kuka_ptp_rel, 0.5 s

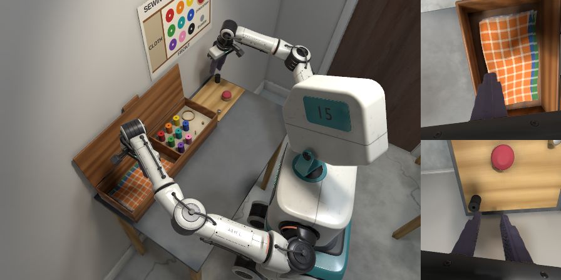R joints 114 64 -101 71 -92 91 -147, 544 -526 127, 23 -11 -97, 45 89 1, 35. L joints 104 8 -89 45 99 -102 -65, 591 95 131, 0 0 -100, 97 -24 0, 0. Torso joints 204. Base. Camera 200 529 1107, 19 -55 -81, -94 -34 1

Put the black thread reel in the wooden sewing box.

R: PTP_REL {A1 -3.49, A2 0.42, A3 -0.18, A4 -6.72, A5 -0.38, A6 -3.49, A7 -5.80}
